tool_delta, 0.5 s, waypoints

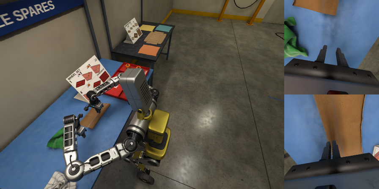R -376 934 654, 0 100 0, -93 0 36, 7. L -437 902 422, 0 100 0, 93 0 -36, 31. Base. Camera 1005, 0 74 68, 100 0 0

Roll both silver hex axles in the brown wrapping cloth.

R500503507500500500547 L500500500
